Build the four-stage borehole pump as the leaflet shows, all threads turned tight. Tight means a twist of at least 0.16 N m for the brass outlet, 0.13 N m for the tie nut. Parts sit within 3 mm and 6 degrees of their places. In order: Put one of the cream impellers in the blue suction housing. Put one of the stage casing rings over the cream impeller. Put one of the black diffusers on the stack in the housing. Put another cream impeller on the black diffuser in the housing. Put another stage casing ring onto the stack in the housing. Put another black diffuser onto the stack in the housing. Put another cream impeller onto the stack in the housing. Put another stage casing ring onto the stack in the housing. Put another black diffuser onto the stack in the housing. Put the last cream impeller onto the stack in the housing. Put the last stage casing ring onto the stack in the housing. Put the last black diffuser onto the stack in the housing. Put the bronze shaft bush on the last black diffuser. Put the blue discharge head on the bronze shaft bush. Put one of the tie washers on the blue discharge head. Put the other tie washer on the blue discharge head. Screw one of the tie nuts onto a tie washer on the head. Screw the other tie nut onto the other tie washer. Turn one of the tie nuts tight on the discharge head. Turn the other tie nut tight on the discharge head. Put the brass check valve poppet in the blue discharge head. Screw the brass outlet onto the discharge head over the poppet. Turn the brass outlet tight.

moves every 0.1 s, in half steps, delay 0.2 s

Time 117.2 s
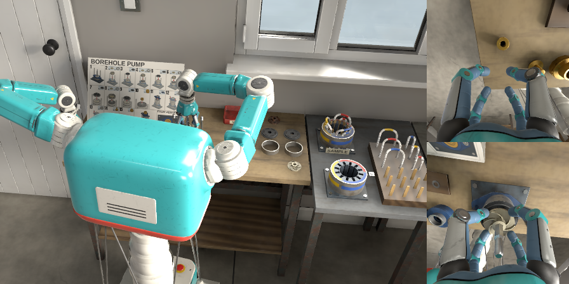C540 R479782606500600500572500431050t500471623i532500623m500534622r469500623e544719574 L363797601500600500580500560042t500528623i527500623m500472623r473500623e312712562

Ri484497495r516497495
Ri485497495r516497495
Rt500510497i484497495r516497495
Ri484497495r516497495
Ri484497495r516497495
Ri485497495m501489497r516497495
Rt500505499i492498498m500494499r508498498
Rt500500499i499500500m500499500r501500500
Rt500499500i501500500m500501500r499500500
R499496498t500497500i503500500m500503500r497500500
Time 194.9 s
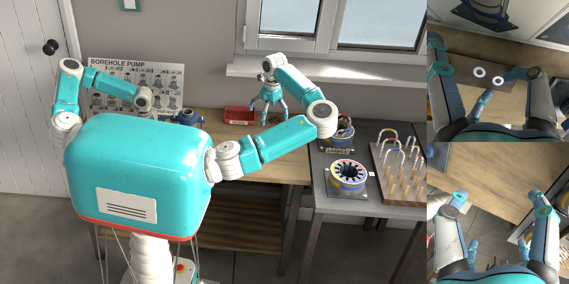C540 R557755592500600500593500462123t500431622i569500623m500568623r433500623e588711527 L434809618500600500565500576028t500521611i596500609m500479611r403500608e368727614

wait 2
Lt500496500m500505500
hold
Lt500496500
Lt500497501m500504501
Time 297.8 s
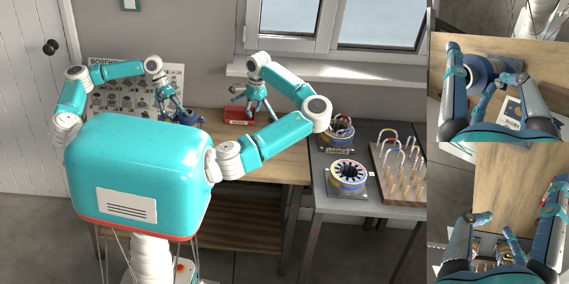C540 R543754593500600500561500580028t500479624i596500609m500521623r404500608e585712536 L465768607537586465431500427010t500513623i581500620m500489621r424500622e375734615

Lt500503500m500498500
Lt500503500m500497500
Lt500503500m500497500r499500499
Li502500499m500496501r496500498
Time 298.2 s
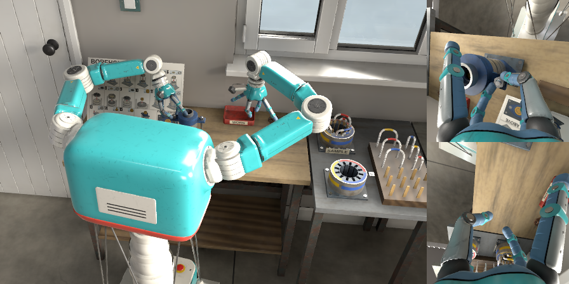C540 R543754593500600500561500580028t500479624i596500609m500521623r404500608e585712536 L465768607536586465431500428015t500516623i581500620m500487621r424500622e375734615

Lm500496501
L499498498500482500500i502500499m500496501
L498496499501450502500m500496501
L495496497501428502500
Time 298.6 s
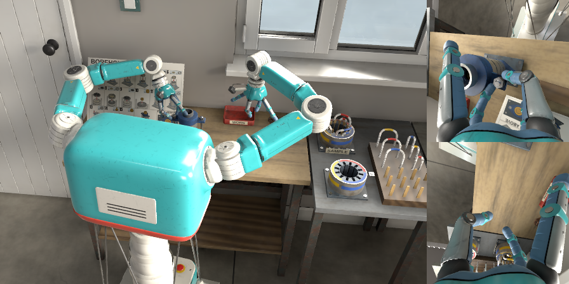C540 R543754593500600500561500580028t500479624i596500609m500521623r404500608e585712536 L465768607536586465431500428020t500518623i583500619m500485621r422500620e375734615

L497496495500420500500m500497501
L498496492500418500500t500501500i505500496m500499501r493500496
L500496492500420500500m500499501r489500493
L500496494498420501500t500501500i509500493m500499501r487500492
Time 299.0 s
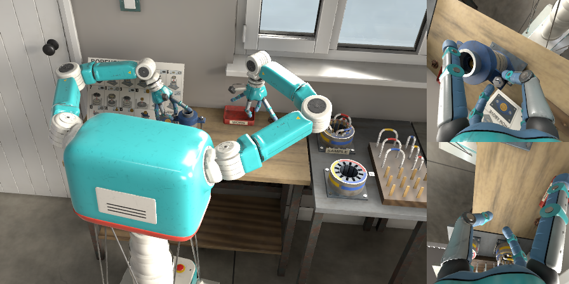C540 R543754593500600500561500580028t500479624i596500609m500521623r404500608e585712536 L465768607548587486472500404024t500519623i584500618m500482622r421500620e368730614

L500498494499418502500t500501500r490500493
L500498494501436502500r493500495
L501496496500468500500i504500497r496500497
Li504500497r498500498
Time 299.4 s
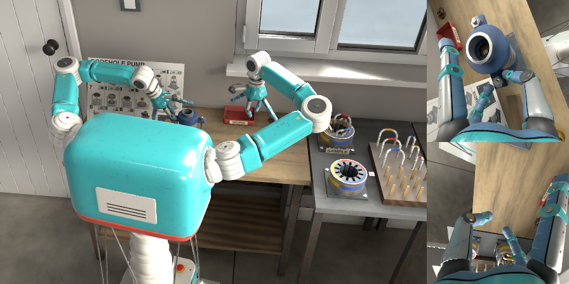C540 R543754593500600500561500579028t500479624i596500609m500521623r404500608e585712536 L465768607547587515531500405026t500520623i588500615m500480623r408500612e369724614

L498498501
Li503500497
Li503500497
Li503500497
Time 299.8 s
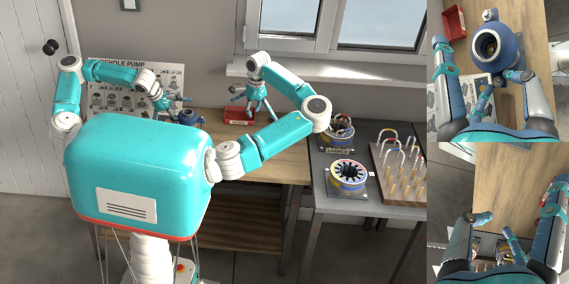C540 R543754593500600500561500580028t500479624i596500609m500521623r404500608e585712536 L465768607545587522544500410026t500520623i592500613m500480623r405500609e371723614

Li506500495
hold
L499498498500502500500i503500497
L498496499500506500500i502500498
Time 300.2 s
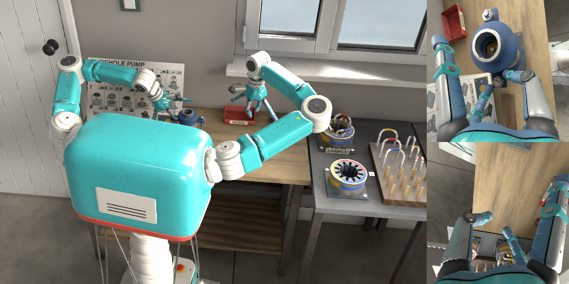C540 R543754593500600500561500580028t500479624i596500609m500521623r404500608e585712536 L465768607545587522544500410026t500520623i593500612m500480623r404500609e371723614

L498496499500506500500
Li503500497
hold
hold
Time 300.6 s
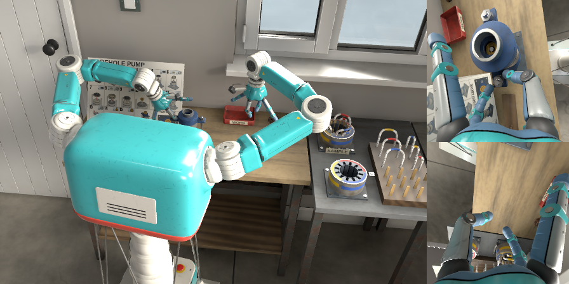C540 R543754593500600500561500580028t500479624i596500609m500521623r404500608e585712536 L464768607545587521542500409026t500520623i594500610m500480623r404500609e371723614

Lt500495500i502500498m500505500
hold
Lm500505500
Lt500495500m500501500
hold
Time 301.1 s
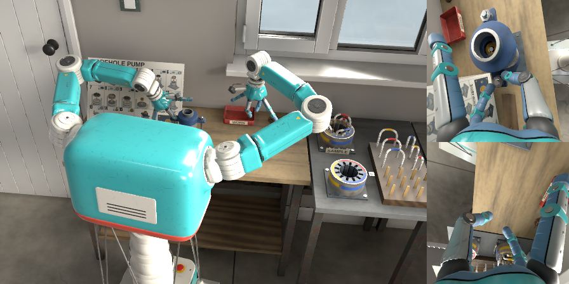C540 R543754593500600500561500579028t500479624i596500609m500521623r404500608e585712536 L464768607545587520541500409020t500516623i594500611m500483623r404500609e371723614

hold
Lt500493496i501500499m500514493r501500501
Lt500482488i499500500m500530480r505500504
Lt500473478i497500502m500541465
Lt500472477i496500503m500542462r505500504
Li496500503r505500504
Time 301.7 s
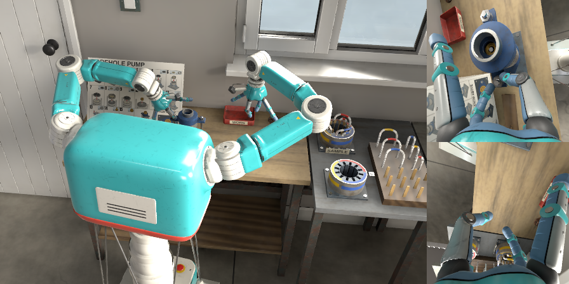C540 R543754593500600500561500580028t500479624i596500609m500521623r404500608e585712536 L465768607545587520541500409016t500513623i593500612m500483624r405500610e371723614

L498498499i498500502m500541462r505500504
Lt500474479i499500501r506500504
L498498501r506500504
L498498501499512498500i499500500r506500504
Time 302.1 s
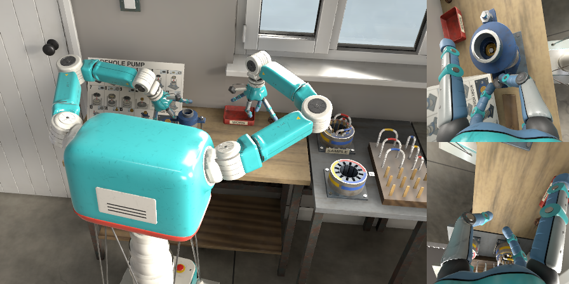C540 R543754593500600500561500580028t500479624i596500609m500521623r404500608e585712536 L465768607545587521541500409013t500511621i586500617m500485623r411500614e371723614

L499498502499534498500r506500503
L499498502498550499500
L497498503498556499500
L497498503499556498500m500539464r504500502
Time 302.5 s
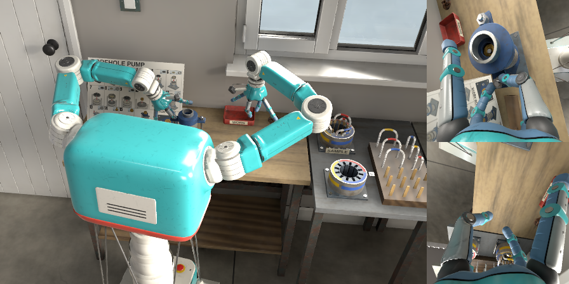C540 R543754593500600500561500580028t500479624i596500609m500521623r404500608e585712536 L465768607548587516531500405011t500511621i583500619m500486623r418500619e369724614

L497498503500556500500
L494498502500556500500
L494498502499558498500
L494498502498558501500e516516504
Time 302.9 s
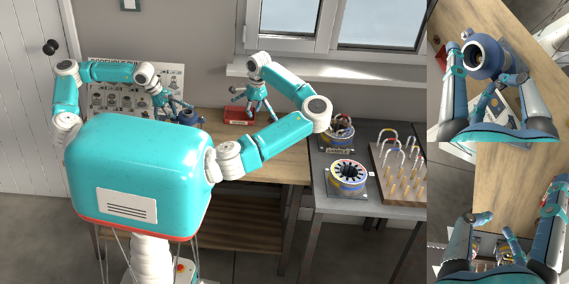C540 R543754593500600500561500580028t500479624i596500609m500521623r404500608e585712536 L466768607550586498495500400011t500511621i581500620m500487622r422500620e367728614

L491498505498558501500
L487496506500546500500m500534468r501500500
hold
Lt500483486m500527474
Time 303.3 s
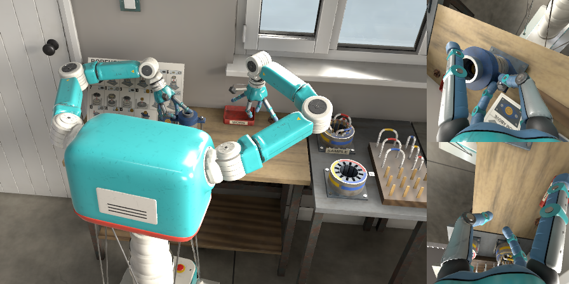C540 R543755593500600500561500580028t500479624i596500609m500521623r404500608e585713536 L467768607544586474450500413005t500510621i581500620m500491620r424500622e371732615

Lm500527473
hold
L484504510t500482485m500528471
Lt500508506i516500488m500495505r479500487
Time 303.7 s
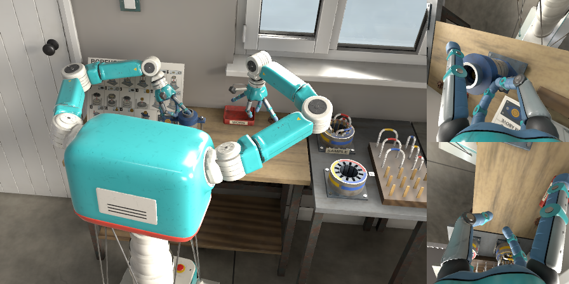C540 R543754593500600500561500579028t500479624i596500609m500521623r404500608e585712536 L467767606542586470442500419000t500503618i581500620m500496618r425500622e373733615

Lt500516505i517500487m500484505r482500490
L486506510501500504500t500516504m500483504r485500490
Lt500516503i506500494m500482503r493500494
Lt500507501m500483503
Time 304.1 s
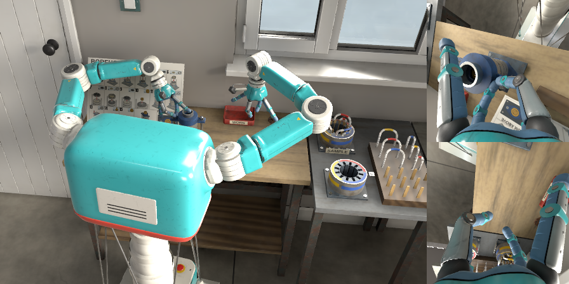C540 R543754593500600500561500579028t500479624i596500609m500521623r404500608e585712536 L466767606542586470442500419000t500504619i587500616m500495620r415500617e373732615

Lt500502501i502500498
Lt500499500i502500498m500498500
L499494496502484499500i502500498m500503500
L495494497500454500500i502500498
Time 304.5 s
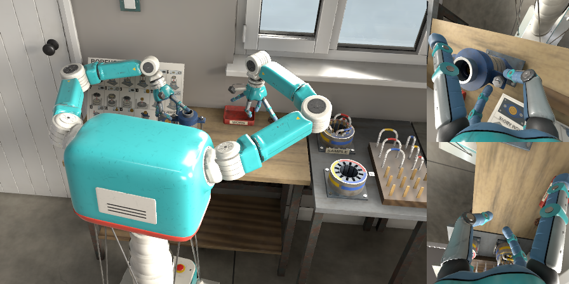C540 R543754593500600500561500580028t500479624i596500609m500521623r404500608e585712536 L465768607541586470442499419032t500522623i594500611m500476623r405500609e372733615

L493494496501434502500m500503500
L496496493501428502500i502500498m500502500
L498496494500426500500
L498498494500426500500
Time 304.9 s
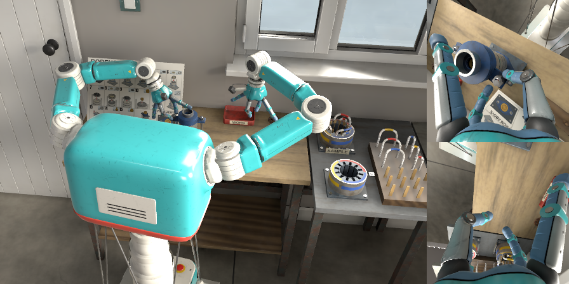C540 R543754593500600500561500580028t500479624i596500609m500521623r404500608e585712536 L464768607547587484468500405028t500520623i593500611m500479623r404500609e367730614

L500498494500442500500i502500498
L501496496498472501500
Li502500498
Li502500498
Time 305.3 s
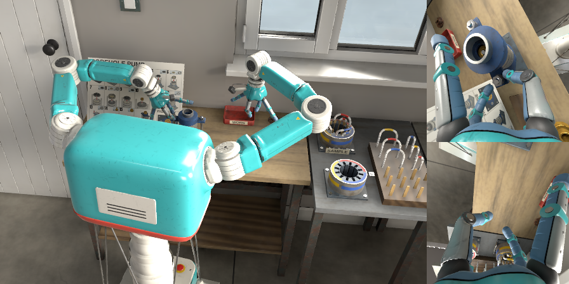C540 R543754593500600500561500579028t500479624i596500609m500521623r404500608e585712536 L464768607550586507514500401027t500520623i592500612m500480623r404500609e367724613

hold
hold
Lt500495500i506500495m500505500
hold
Lt500495500m500505500
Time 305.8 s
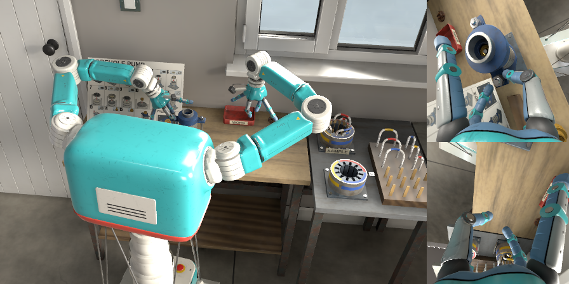C540 R543754593500600500561500580028t500479624i596500609m500521623r404500608e585712536 L464767607549587510521499402027t500520623i590500614m500480623r404500609e367724613

Lt500495500m500505500
Lt500495500m500505500
Lt500500499m500505500
Lt500494497m500508496
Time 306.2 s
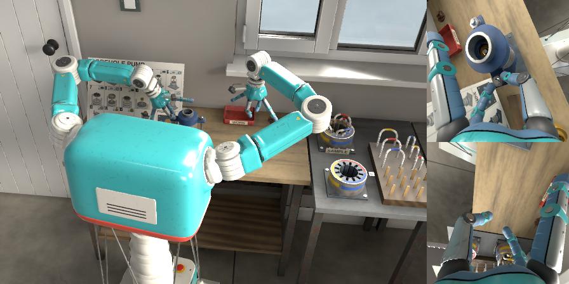C540 R543754593500600500561500580028t500479624i596500609m500521623r404500608e585712536 L464767607549587510521499402016t500514623i596500609m500485623r404500609e367724613

Lt500482489i498500502m500525483r503500503
Lt500472480i495500504m500537467r505500504
Lt500471479i493500506m500538465r505500504
L499498498t500477485m500532474r505500504
L498500501t500484490i495500504m500525483r505500504
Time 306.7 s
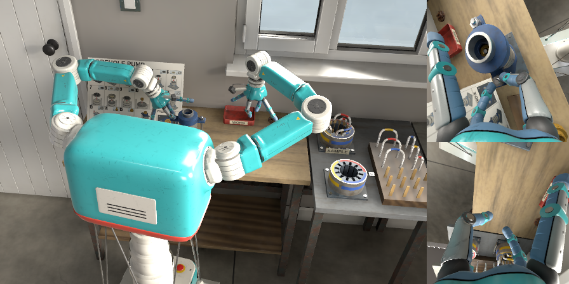C540 R543754593500600500561500579028t500479624i596500609m500521623r404500608e585712536 L464768607549587510521499402013t500513623i594500610m500487624r406500610e367724613

L498500501500506500500t500481488i494500504m500528479r506500504
L498500501500518500500t500478486m500532475r506500504
L499500502500528500500t500475482m500535470r506500504e489502499
L499500502500532500500t500473480i496500502m500537466r506500503
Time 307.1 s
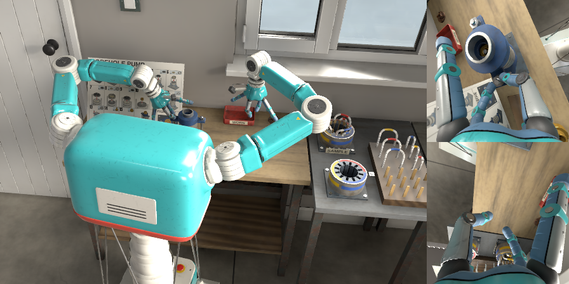C540 R543754593500600500561500579028t500479624i596500609m500521623r404500608e585712536 L464768607549587510519500402013t500513623i588500616m500487624r412500615e367724613

L499500502500532500500t500471477i495500503m500539461r506500503
L499500502498532499500r505500503
L498500501498526499500i496500502m500539462r505500503
Lr504500502
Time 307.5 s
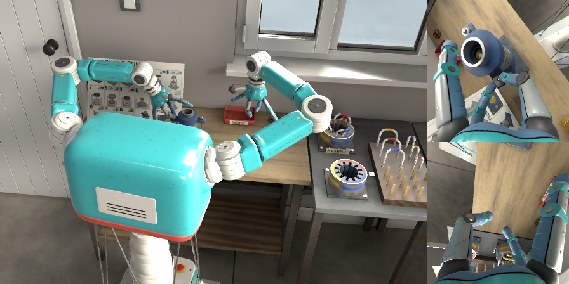C540 R543754593500600500561500580028t500479624i596500609m500521623r404500608e585712536 L464768607550587499498500400012t500513623i582500619m500487623r420500619e366725613

hold
Li498500501r501500500
hold
hold
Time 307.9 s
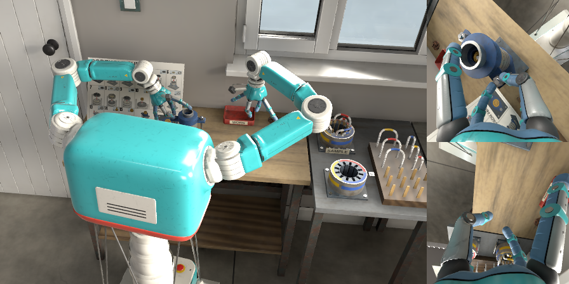C540 R543754593500600500561500580028t500479624i596500609m500521623r404500608e585712536 L464768607550586493487500401012t500513623i578500621m500487623r424500622e366726613

hold
L498500499500502500500
hold
L498500501500504500500
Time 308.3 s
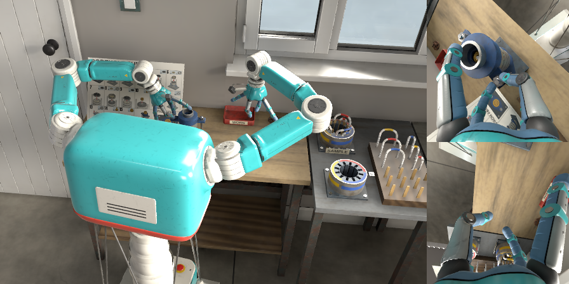C540 R543754593500600500561500580028t500479624i596500609m500521623r404500608e585712536 L464768607550586493487500401012t500513623i577500621m500487623r424500622e366726613

L498500501498514501500
L498500501498522501500
L500500500500526500500
L500500500500526500500
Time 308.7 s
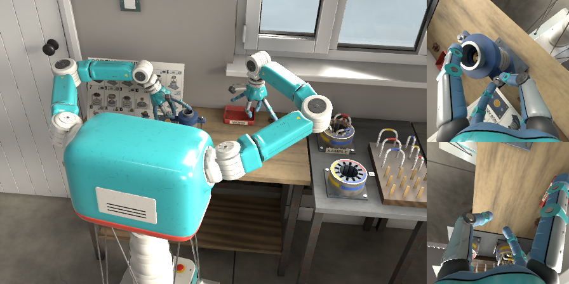C540 R543754593500600500561500580028t500479624i596500609m500521623r404500608e585712536 L464768607550586491483500401012t500513623i577500622m500487623r424500622e366727613

L499500502500526500500
L498500501500524500500i499500500m500537464r501500500
L498500501500514500500
L498498501500506500500
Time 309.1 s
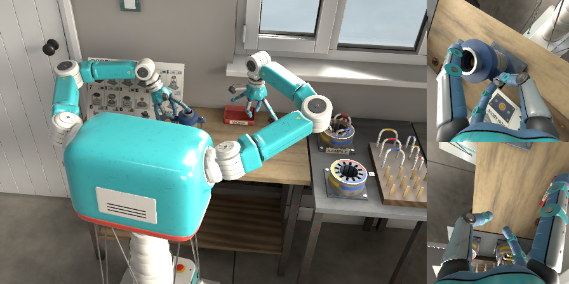C540 R543754593500600500561500580028t500479624i596500609m500521623r404500608e585712536 L464768607547586482466499406011t500513623i577500622m500489622r424500622e368729614

hold
hold
hold
hold
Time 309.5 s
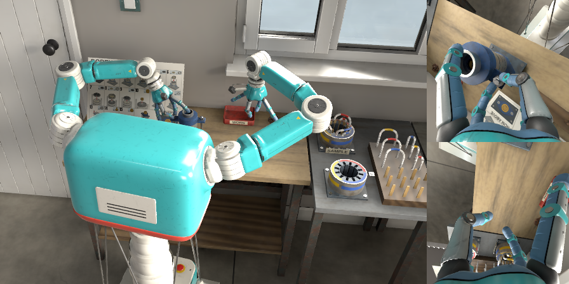C540 R543754593500600500561500580028t500479624i596500609m500521623r404500608e585712536 L464768607546586479460499408011t500513623i576500622m500489622r425500622e368730614

L498498501502514499500
L498498501502526499500
L498498501500532500500
L498498501500532500500
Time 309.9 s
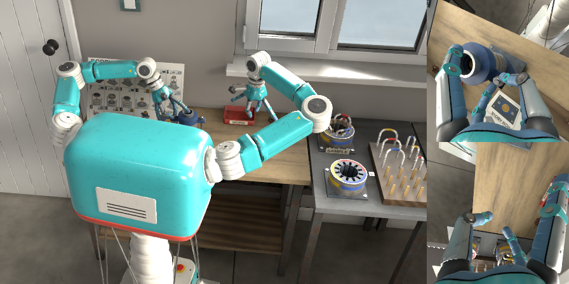C540 R543754593500600500561500580028t500479624i596500609m500521623r404500608e585712536 L464768607545586478456500410011t500513623i576500622m500489622r425500622e369730614

L498498501500532500500
L498498501502530499500
L498498501502520499500
hold
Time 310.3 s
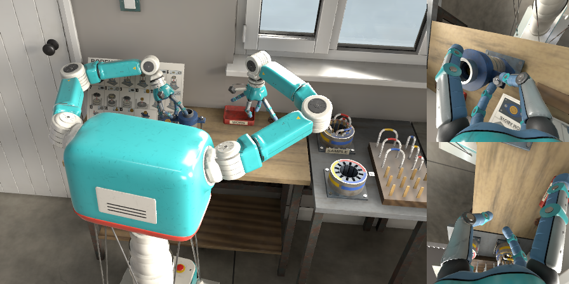C540 R543754593500600500561500580028t500479624i596500609m500521623r404500608e585712536 L464768608539586468437499422011t500513623i576500622m500488622r425500622e373732615

hold
L498498501500502500500
hold
hold
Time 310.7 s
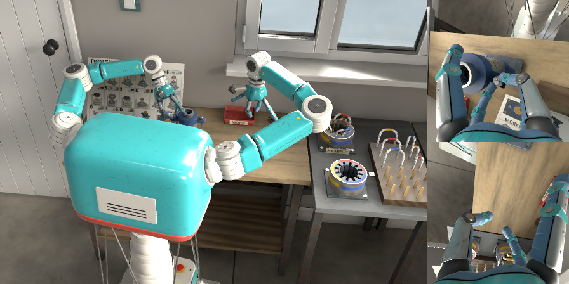C540 R543754593500600500561500580028t500479624i596500609m500521623r404500608e585712536 L464768608536586465431500427011t500512622i576500622m500488622r425500622e375733615

Lt500475483m500532474
Lt500490494m500514492
Lt500501500m500499500
Lt500502500m500498500
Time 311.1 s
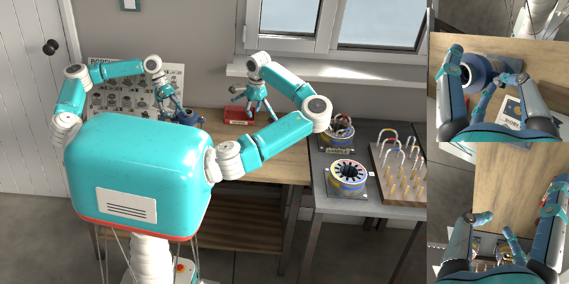C540 R543754593500600500561500580028t500479624i596500609m500521623r404500608e585712536 L464768608536586465431499428011t500512622i576500622m500489622r425500622e375733615

Lt500503500m500497500
Lt500504500m500497500
Lt500505500i509500495m500494500r491500496
Lt500506500i512500494m500493501r486500492
Li512500493m500493501r484500491
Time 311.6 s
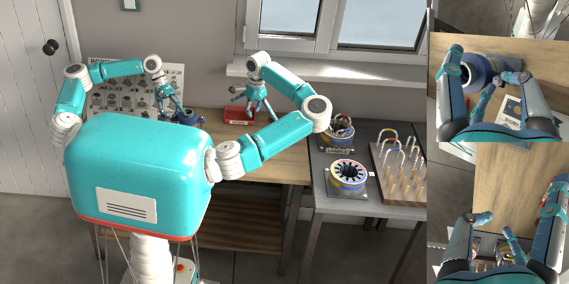C540 R543754593500600500561500580028t500479624i596500609m500521623r404500608e585712536 L464768608536586465431499428018t500517623i576500622m500485622r425500622e375733615

Lt500501500i511500492m500497501r487500491
L499496496500496500500i508500494r491500493
L499496496500472500500i508500494m500501500
L497496497500442500500r498500498
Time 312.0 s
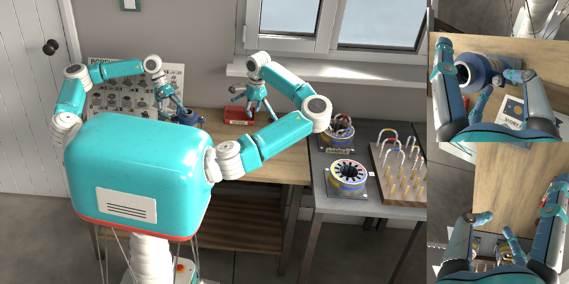C540 R543754593500600500561500580028t500479624i596500609m500521623r404500608e585712536 L464768608536586465431499428029t500521623i590500614m500479623r407500612e375733615

L497496495501428502500r498500498e457472493
L496496493501426502500r498500498
L498496494500426500500r498500498
L498496494500424500500
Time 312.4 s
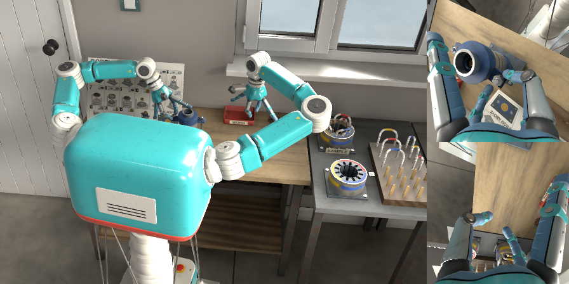C540 R543754593500600500561500580028t500479624i596500609m500521623r404500608e585712536 L464768608547587483467500406028t500521623i596500609m500479623r409500613e368729614

L498498492501424502500
L502496493500428500500r496500497
L501496496500454500500
L499498498498482501500
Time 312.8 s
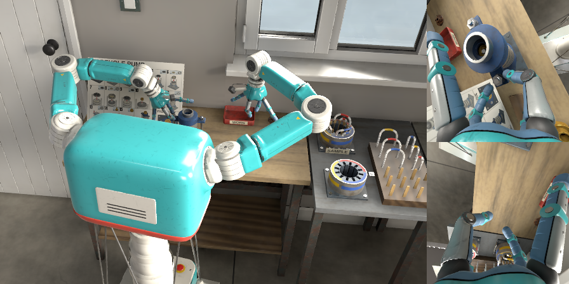C540 R543754593500600500561500579028t500479624i596500609m500521623r404500608e585712536 L464768607549587511522500402028t500521623i596500609m500480623r410500614e366722613

Lr497500497
Lr497500497
Lr497500497
hold
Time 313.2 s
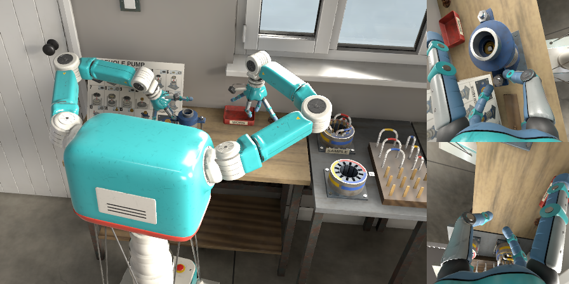C540 R543754593500600500561500580028t500479624i596500609m500521623r404500608e585712536 L464768607547587518536499407028t500521623i596500609m500480623r407500611e369721613

Lr497500497
Lr497500497
Lt500498500m500503500
Lt500496500m500505500
hold
Lt500496500m500505500r496500496
Lt500496500m500505500
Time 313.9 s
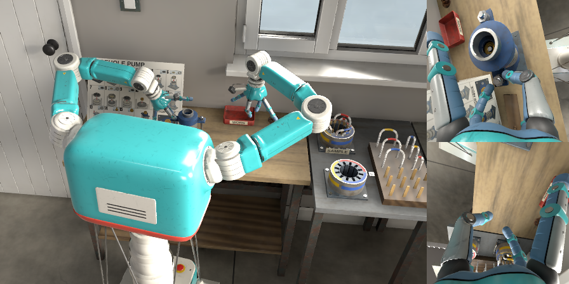C540 R543754593500600500561500580028t500479624i596500609m500521623r404500608e585712536 L464768607547587517536499407024t500519623i596500609m500481623r408500612e369721613

Lt500496500m500505500
Lt500501500m500505500
Lt500494497m500510495r497500497
Lt500482489i498500502m500526482r499500499
Lt500472480i495500504m500537466r501500501
